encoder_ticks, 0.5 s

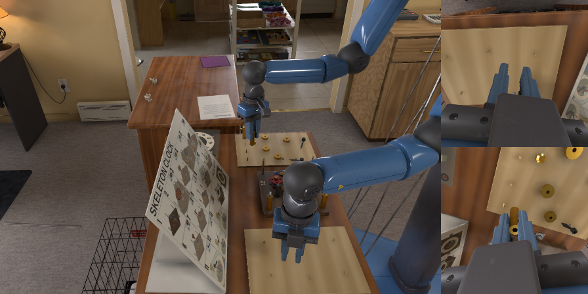R joints -10 16 77 0 -94 70, 531 -140 106, 0 0 -100, -87 -50 0, 14. L joints 17 11 82 0 -93 60, 487 340 92, 0 0 -100, 97 -22 0, 20. Torso joints 818. Base. Camera 645 834 752, 0 -81 -58, -100 2 -2
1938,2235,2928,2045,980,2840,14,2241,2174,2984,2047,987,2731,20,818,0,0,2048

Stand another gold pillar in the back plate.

1790,2252,2972,2049,918,2988,0,2240,2174,2984,2047,987,2732,20,818,0,0,2048
